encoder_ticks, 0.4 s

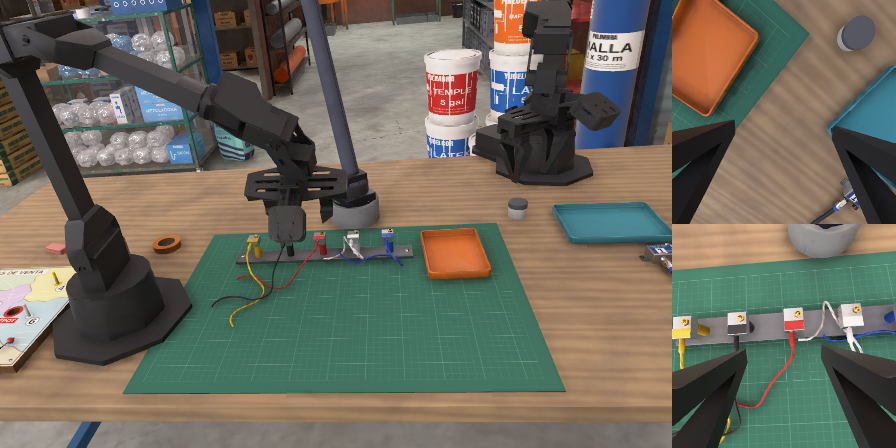R joints 59 -4 123 32 64 78, 130 -162 105, -40 25 -88, 56 83 -2, 50. L joints 51 3 102 3 75 53, 282 179 141, -3 -3 -100, -4 100 -3, 66. Camera 812 -440 484, -79 38 -47, 48 87 -9
2723,1999,3452,2411,2778,2940,50,2631,2083,3207,2079,2901,2646,66

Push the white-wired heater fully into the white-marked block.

done
